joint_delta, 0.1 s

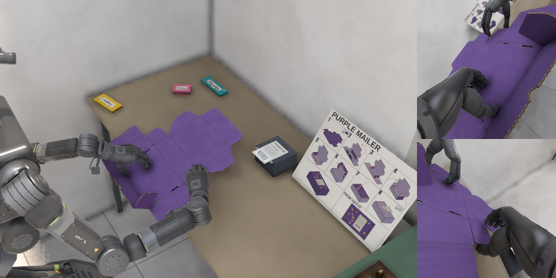R joints 28 19 -4 73 90 -64 -92, 579 -170 835, 50 45 -74, 18 78 60, 57, tips 15 11 124, 21 83 125, 4 83 125, -12 84 122, -28 85 109. L joints 10 16 -37 116 -6 -61 17, 439 50 793, 34 0 -94, -85 43 -31, 59, tips 15 -10 124, 21 -83 125, 4 -85 125, -12 -83 122, -27 -86 109. Torso joints 290. Base. Camera -50 -1238 2166, 40 63 -67, 84 -54 0

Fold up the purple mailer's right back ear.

R494503490554480509555501t500500500i500500500m500500500r500500500 L498500499494501506501497t502498500i500500500m501500501r500500500 B500500500
